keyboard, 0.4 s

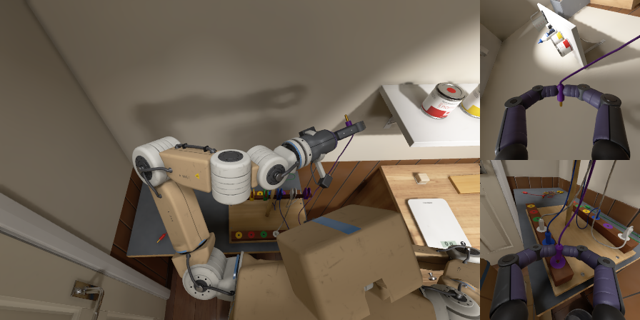R 241 943 324, -87 32 38, 40 -2 92, 5, tips 0 -12 128, 0 9 129. L 251 396 362, 86 9 49, -31 86 39, 4, tips 0 12 129, 0 -9 129. Base. Camera 1012, 0 82 57, 100 0 0

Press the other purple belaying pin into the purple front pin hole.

R> d1 f10 x5 L> x4
